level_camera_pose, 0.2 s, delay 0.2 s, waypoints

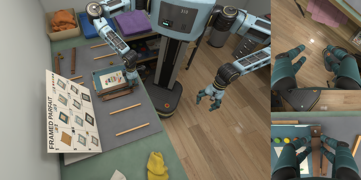R -29 797 573, 1 100 0, 33 0 -94, 20, tips 19 -18 130, 19 18 131, -19 18 131, -19 -18 131. L 378 732 380, -14 97 -20, -82 0 57, 55, tips 19 35 131, 19 -35 131, -19 -35 131, -19 35 131. Base. Camera 1636, 0 84 54, 100 1 0
R493699393501600500533500406020t500500500i500500500m500500500r500500500 L595683345486597480418500557055t500500500i500500500m500500500r500500500 B500500500

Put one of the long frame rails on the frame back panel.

R493700393500600500533500406006t500502499i500497499m500496498r500503498
